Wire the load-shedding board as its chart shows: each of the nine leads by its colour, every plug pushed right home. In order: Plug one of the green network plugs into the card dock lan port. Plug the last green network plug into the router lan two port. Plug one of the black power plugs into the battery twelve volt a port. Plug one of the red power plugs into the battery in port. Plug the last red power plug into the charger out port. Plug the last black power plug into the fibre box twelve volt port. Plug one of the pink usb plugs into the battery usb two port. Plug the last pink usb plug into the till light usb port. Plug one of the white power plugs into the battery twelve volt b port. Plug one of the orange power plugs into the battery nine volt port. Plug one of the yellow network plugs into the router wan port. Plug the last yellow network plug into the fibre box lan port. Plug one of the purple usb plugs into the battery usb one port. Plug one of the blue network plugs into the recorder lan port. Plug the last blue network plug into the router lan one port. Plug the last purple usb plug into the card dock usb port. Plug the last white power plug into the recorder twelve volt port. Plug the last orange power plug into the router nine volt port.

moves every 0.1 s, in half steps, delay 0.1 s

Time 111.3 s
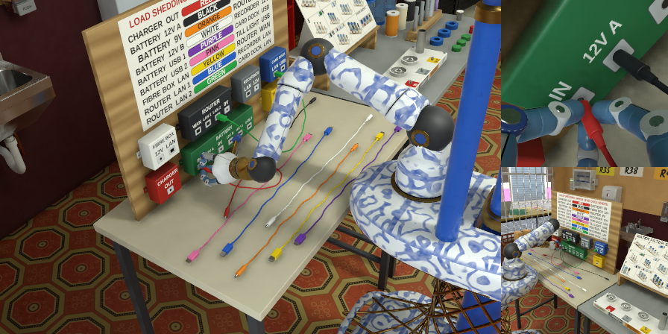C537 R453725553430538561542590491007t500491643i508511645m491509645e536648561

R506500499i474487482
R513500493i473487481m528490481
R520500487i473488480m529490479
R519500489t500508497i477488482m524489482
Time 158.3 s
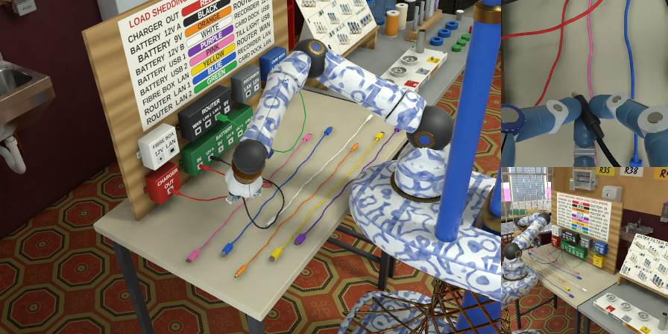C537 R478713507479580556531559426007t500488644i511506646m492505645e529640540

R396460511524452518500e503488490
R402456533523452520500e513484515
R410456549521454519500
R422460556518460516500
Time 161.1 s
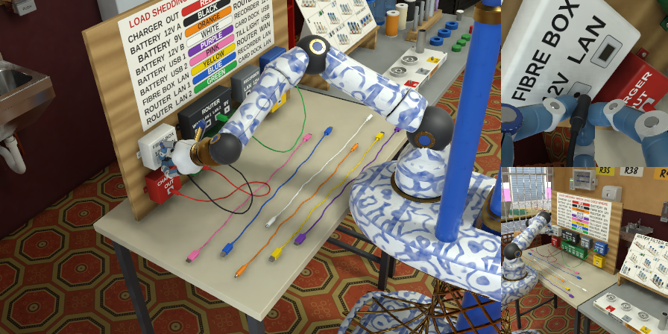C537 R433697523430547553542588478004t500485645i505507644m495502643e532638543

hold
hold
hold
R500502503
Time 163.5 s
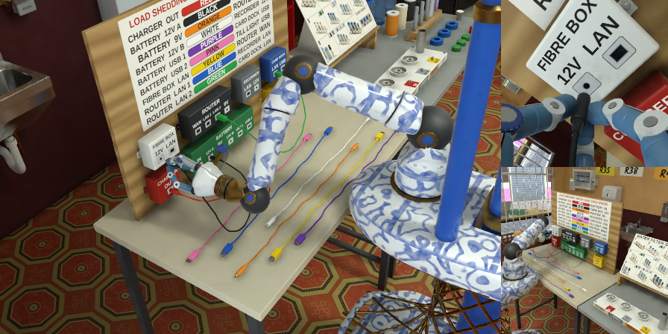C537 R437699521413490548500598521004t500484646i505507644m495502644e525647537

R490496507496494495500
R491498506498496496500
R491500506
R491500506
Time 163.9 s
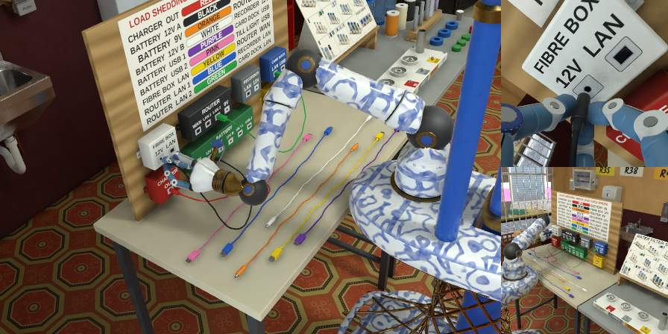C537 R434698522410494544503598519004t500484646i505507644m495502644e527645540

R492500504500498500500
R493500502m513494492
R494500505t500514493i486488489m515494490
Rt500508496i488491492m512497494
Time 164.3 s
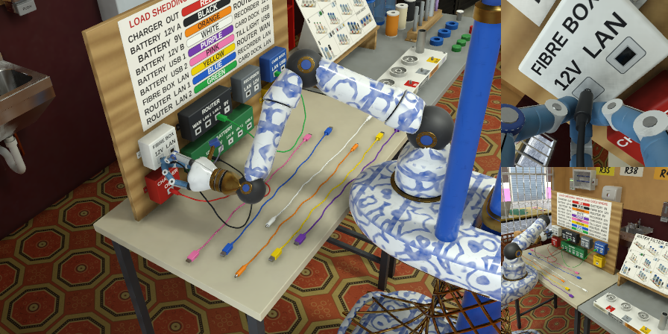C537 R433698523410495543503598519000t500488644i505505644m496499643e527645540

R499500502t500504499i494494496m506500498
Rt500499503i501498503m499504504
Rt500500502m500504503
Rt500502501i499497501
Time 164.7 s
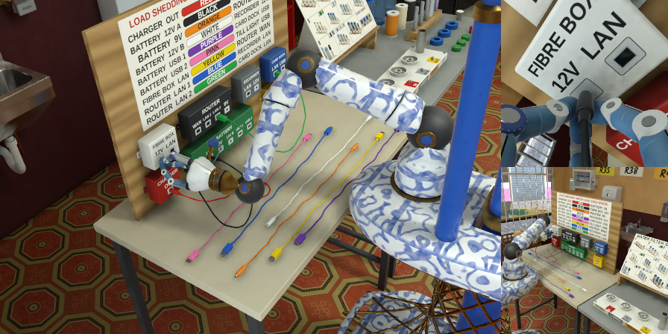C537 R432699523410495543503598519001t500488645i505505645m495499644e527646540

Rt500505500i497496499m502501501
Rt500505500
R499498502t500506500
R495498504i498497498
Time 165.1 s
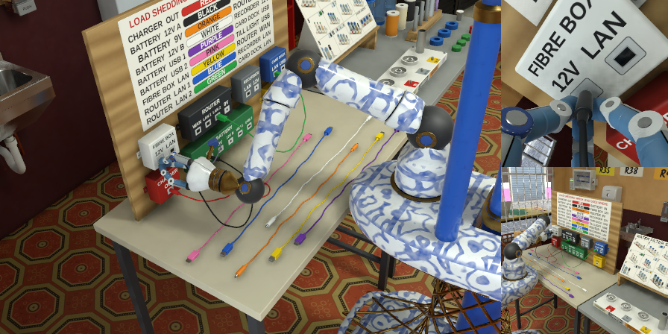C537 R432699523410495543503598519001t500490647i507505648m494502647e527646540

R494500505t500510495i486491492m514493492
R492500507t500518488i476484482m524487482
R492500507t500524483i469481473m531483473
R491498506t500521486i473483478m528485477
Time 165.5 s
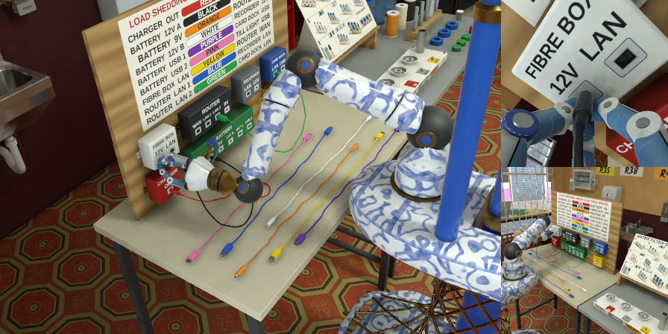C537 R431699524410495544503598519000t500493647i505504647m494502647e526646540

R491498506t500522485i471482475m531484474
hold
hold
Rm530484474
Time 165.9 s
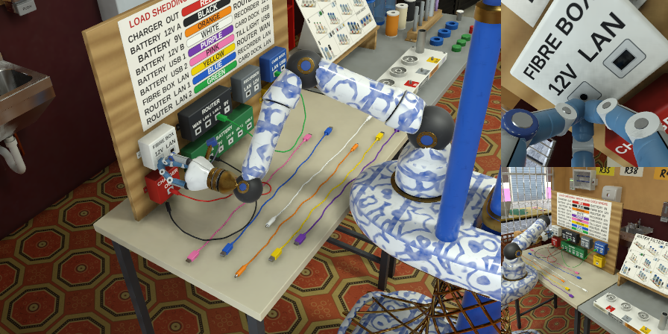C537 R431699524410495543503598518000t500494646i504503646m494502647e526646540

hold
R499500502500500500500
Ri472483475
Ri473483475m529484474
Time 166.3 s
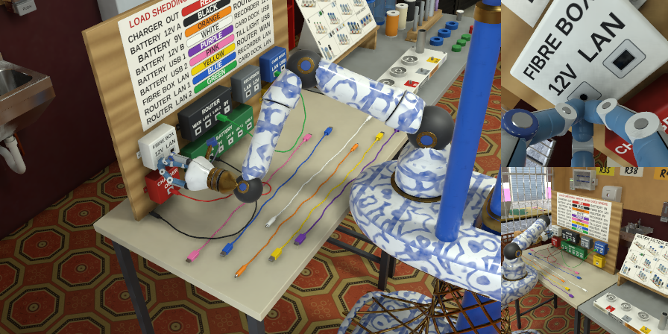C537 R431699524410495543503598518000t500493646i504503646m494501647e526646541

Rt500521484i474483475
Rm528484474
Rt500516489i480486482m522488481
Rt500510494i488491490m514492489
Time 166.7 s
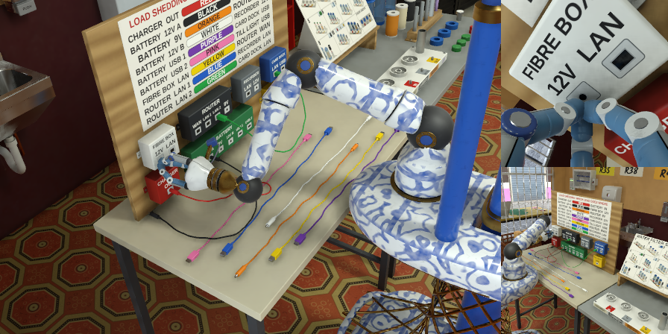C537 R431699524410495543504598518000t500493646i504503646m494501647e526646541

Rt500503498i496495496m506497496
Rt500500499i500497498m503498498
Rm503498498
R503500500i499497499m503499498
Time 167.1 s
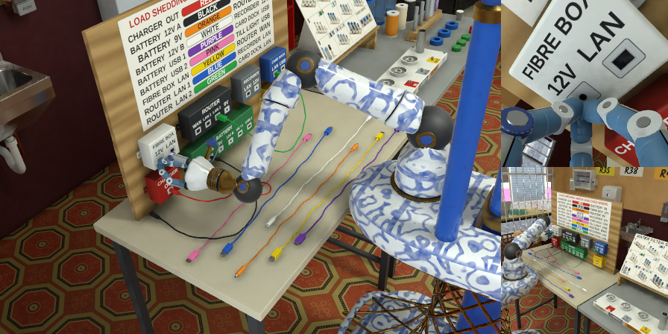C537 R431699524410495543504598518000t500491646i505503646m493501646e526646541

R510500493t500497500i504501501m498503500
R521498483t500490500i511506501m490508500
R535496474498500499500t500487501i515509501m487509501
R542500469495502494500i512508501
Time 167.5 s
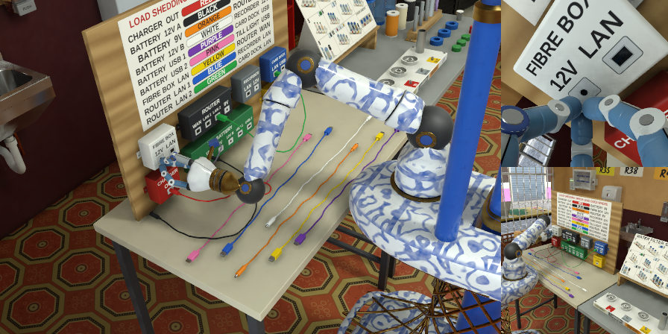C537 R433699523410495543503598518005t500487646i509503646m491503646e527645540

R539504469489504484500t500495500
R529508472479508474500t500499500i502502500m498502500
R519512479471512463500
R512514481464512455500
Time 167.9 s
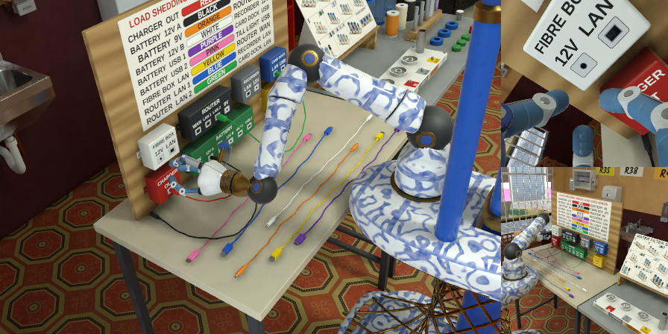C537 R441700516412509546515598509030t500477646i520511647m480510647e528641540

R507516480459512451500
R507516480459512451500t500501500i499500500m501500500
R507516480461512452500
R508516483462512451500
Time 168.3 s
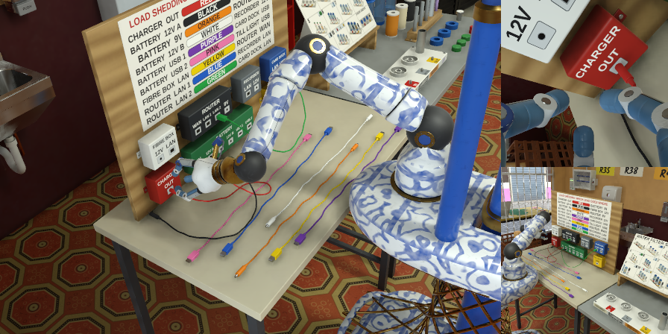C537 R444705512427551545547586479029t500477647i520511647m480511647e532637543

R507516485461512452500e491526516
R507514485464510458500e486534512
R504512491476508469500
R502508494486504482500
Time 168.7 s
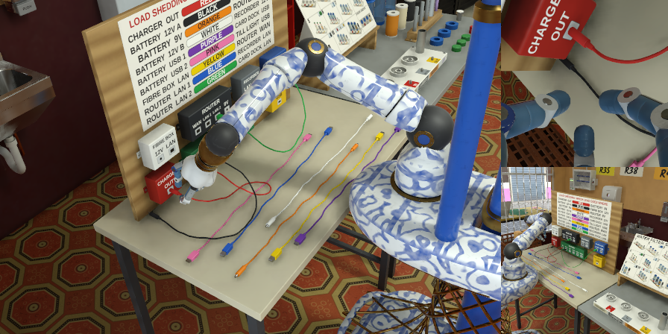C537 R446710508454583532569556454028t500478646i519511647m481511647e531641545

R501504498493502492500
hold
hold
hold
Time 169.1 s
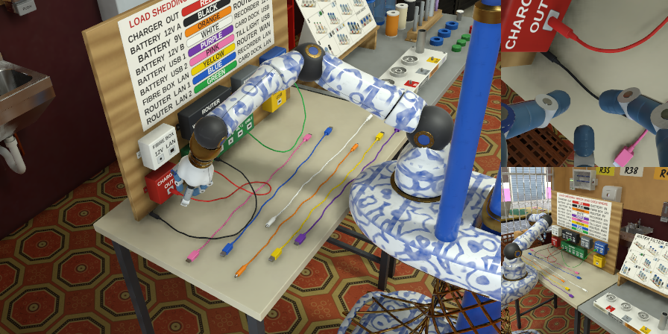C537 R446711507462588527572547449028t500478646i519511647m481511647e529644545

R492500501502500504500t500504500i496498500m503498500
R482502504507500508500t500509497i488493495m512494495
R472516507512502514500t500502500i498499500m502499500
R463530512514504521500t500507497i491494495m510495495
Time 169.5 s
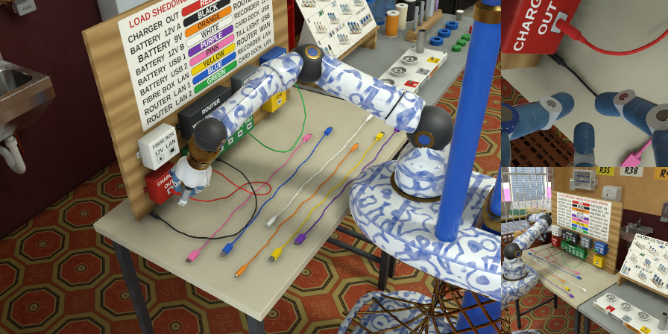C537 R444712508458586530570551450015t500484645i513508645m487508645e529644544

R462548516516502522500t500516492i481489488m519489488
R461562521517502523500t500502499i497498499m503498499
R465566523514502521500t500494504i508505505m492505505
R469562524511502519500
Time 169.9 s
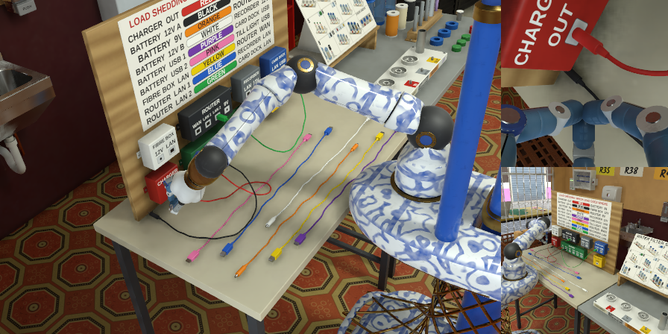C537 R435723512446574540560567456001t500489643i507503642m493503642e525649540

R477548520509502514500
R487528513t500498500
R495512506502500504500
Rm499500500
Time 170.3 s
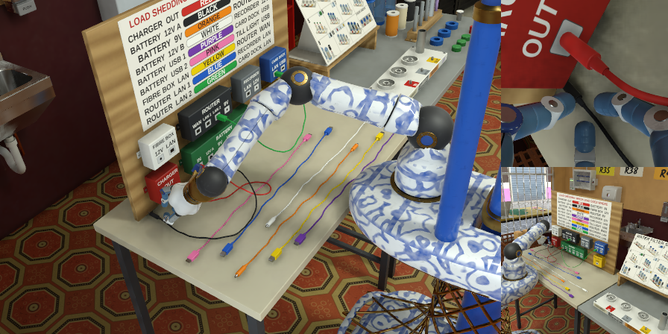C537 R430731516441567545554574459019t500483647i515509647m485509647e522656538

hold
hold
R499502502t500504501i495497500m505497500
R496504499
R492506497t500505500
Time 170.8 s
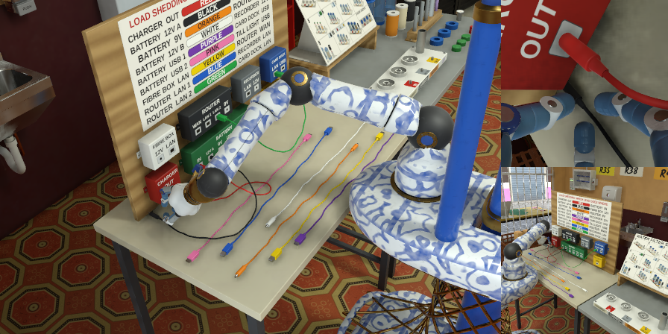C537 R430732516441567545553574459019t500483646i515509647m485509647e522656538

R490506497t500506500i495497500m505497500
R490508497t500506500i495497500m505497500
R488508496t500505500i495497500m505497500
R488508496t500506499i495497499m505497499
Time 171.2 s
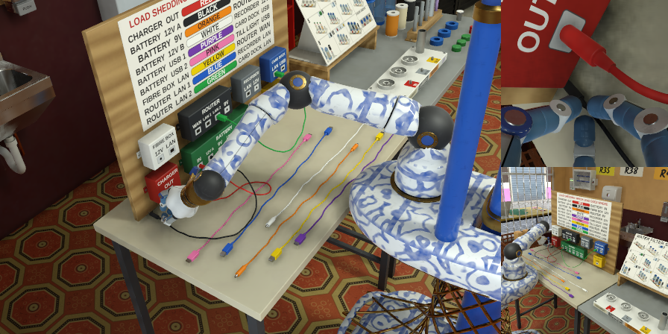C537 R428733515441567545553574459005t500490647i509505647m491505647e521658536

R488510496t500506497i493496496m507496496
R488510496503500500500t500518489i477487483m523487483
R488508496t500514492i483490488m518490488
R492508497500500500500t500506497i492495495m508495495
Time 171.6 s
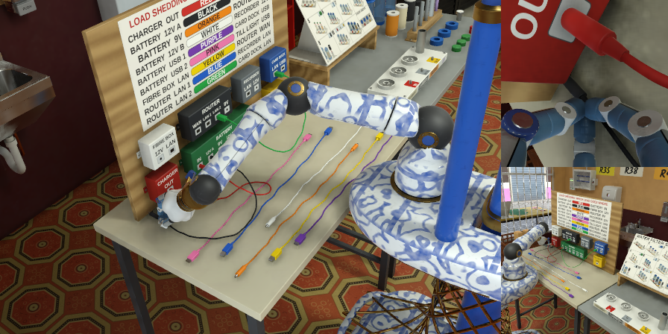C537 R425735514441567545553574460000t500493646i506504647m494504647e520661534

R496508499t500502499i496498498m504498498
R497506500
R498504499
Rt500518489i478487483m522487483
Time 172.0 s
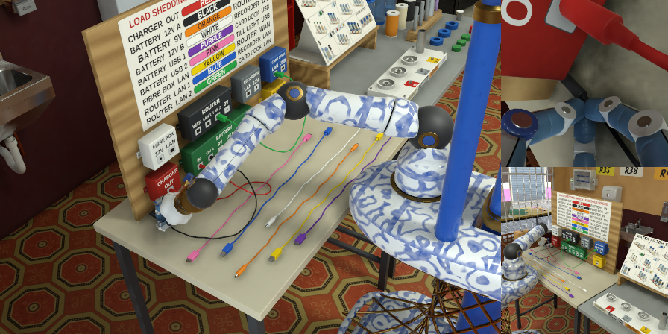C537 R424737514441567545554574460000t500493647i506504647m494504647e519663532

Rt500531476i463479462m537479462
Rt500538467i458476447m542476447
hold
Ri459476448m541476448
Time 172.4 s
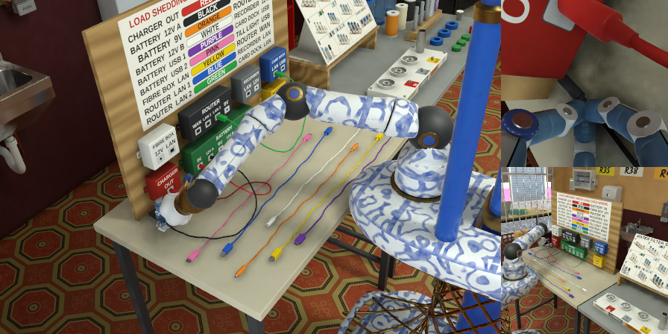C537 R424737514441567545553574460000t500495645i505503646m495503646e519663532

hold
hold
R500502500e499508504
R500506500
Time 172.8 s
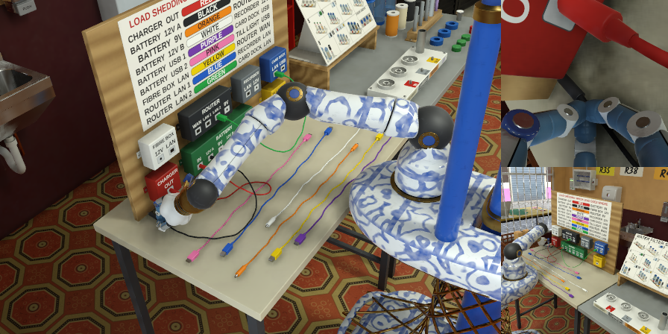C537 R424737514441567545553574460000t500495645i505503646m495503646e519663532

R502508501
R502508501
R500498500
hold
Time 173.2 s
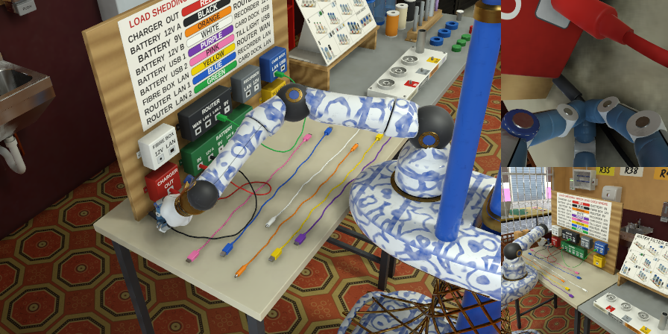C537 R424738514441567545553575460000t500495645i505503646m495503646e519665533

hold
Rt500535469
hold
hold
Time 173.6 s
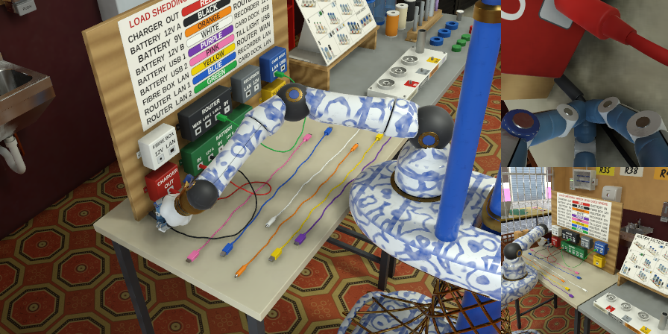C537 R424738514441567545553574460000t500495645i505503646m495503646e519664533

hold
R502502501
hold
R507502498
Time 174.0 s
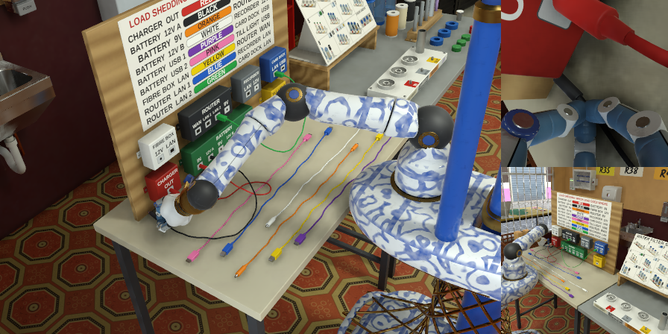C537 R424738514441567545553574460000t500495645i505503646m495503646e519664533

R513504493
R520504487
R523502483
R526502482
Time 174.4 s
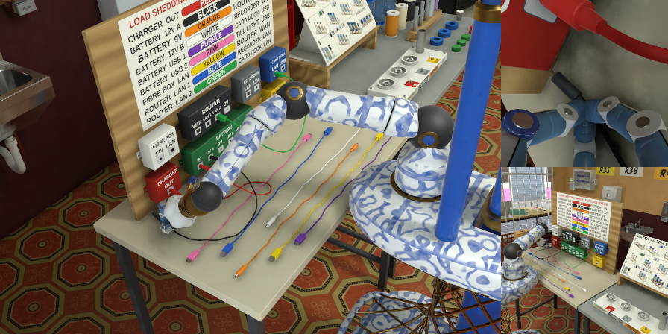C537 R427738512441567545553575460000t500495645i505503646m495503646e519663533

R526502482
R527502481
R527502481
R527502481
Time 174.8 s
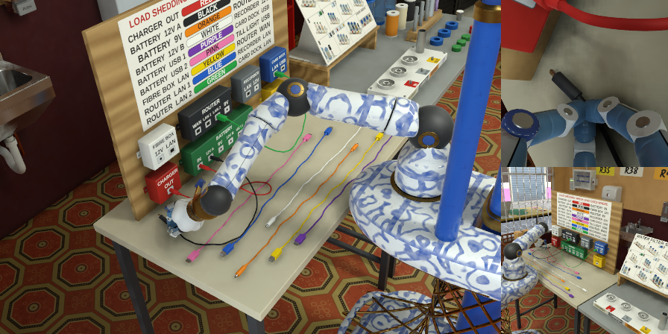C537 R433738508441566545553575460000t500495645i505503646m495503646e519661533

R526502482
R527500481
R529500482
R527502481
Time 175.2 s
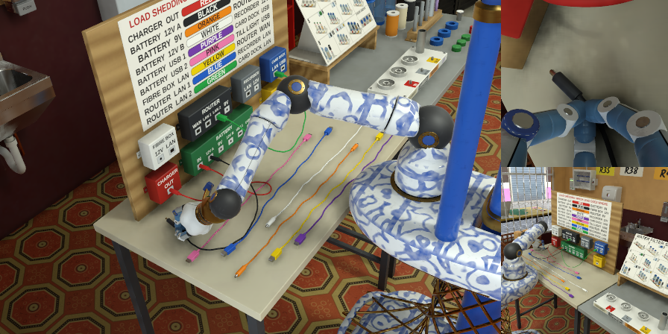C537 R438738504441567545553575460000t500495645i505503646m495503646e520659533

R526502482
R526500482
R525500484
R519500489
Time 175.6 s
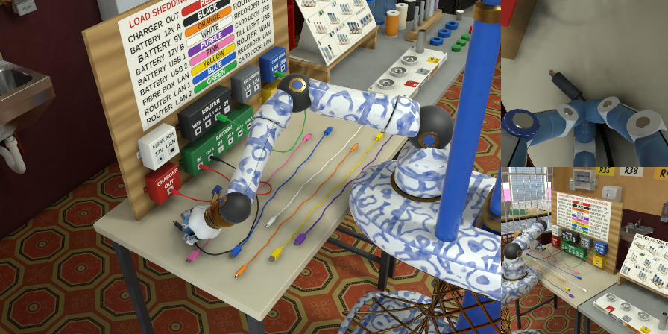C537 R444738501441567545553575460000t500495645i505503646m495503646e520657532

R512500491
hold
R502502497
hold
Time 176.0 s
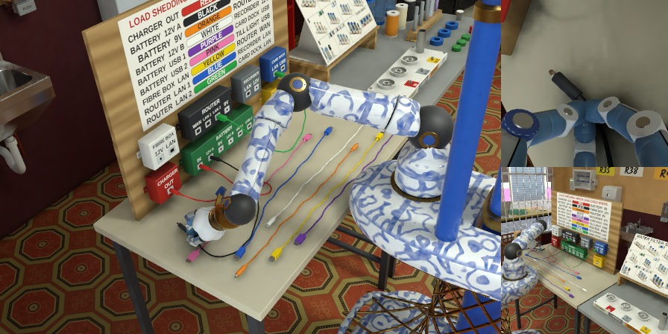C537 R446738499441567545553575460000t500495645i505503646m495503646e520657531

hold
hold
R500498500i459477450m540476450
R500496500t500525479i468482466m532481466
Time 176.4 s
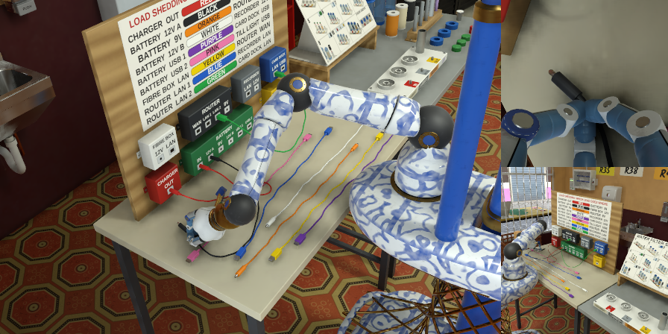C537 R446738499441567545553575460000t500495645i505503646m495503646e520657531

R500492500t500503495i491495491m508495491
R500488500t500485501i512506500m488506500
R500486500t500484502i514508501m486508501
R500486500
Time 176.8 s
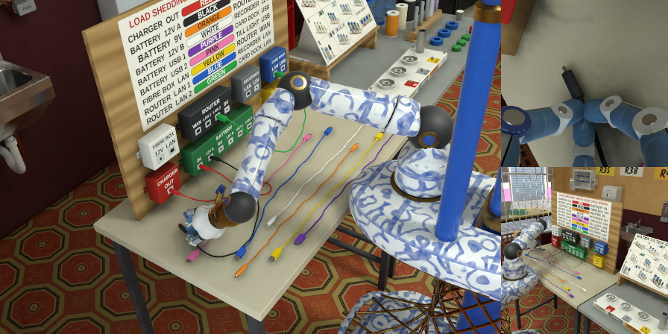C537 R446736499441567545553574460004t500489644i508504644m492504644e521656532

R500486500498500499500i508505502
R497486500498500496500
R493486502493500490500e505498516
R491486506485500483500
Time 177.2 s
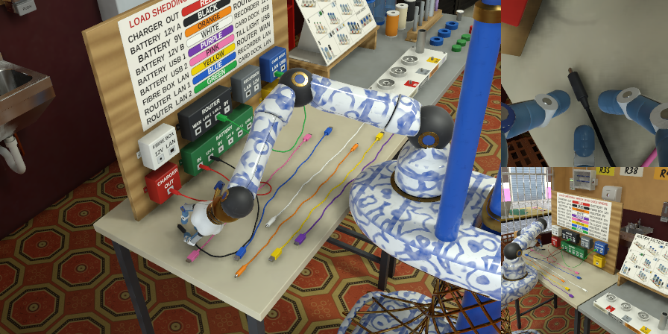C537 R446734499443569544555572459027t500478647i519511646m481511646e521654532

R488484509481500478500
R486484509481500475500
R484486508479500474500
R484486508479500474500
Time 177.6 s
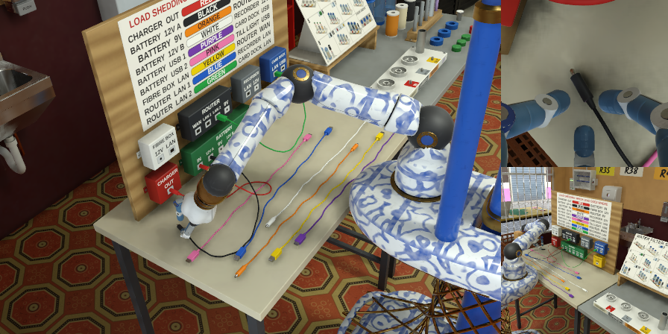C537 R444731500456583534566556450028t500478647i519511646m481511646e522654537

R484486508479500474500
R484486508479500474500
R486488509481500475500
R487490507483498477500
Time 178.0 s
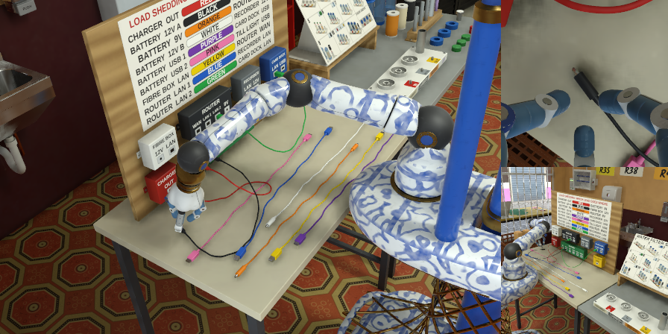C537 R441728502474594520575533443028t500478647i519511646m481511646e522657538

R489492504486498482500
R495494504490500490500
R499496502495500496500
hold
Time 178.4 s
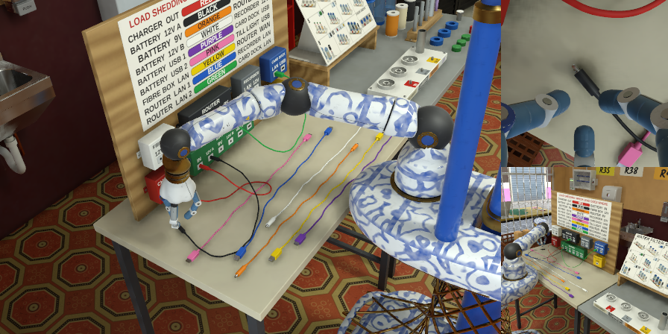C537 R439727502485598511578518441028t500478647i519511646m481511646e520662535

hold
R500506500500508500500t500503500i498499500m502499500
R500512503501518498500t500504498i495497498m505497498
R500520503501530498500t500516492i480489489m520489489
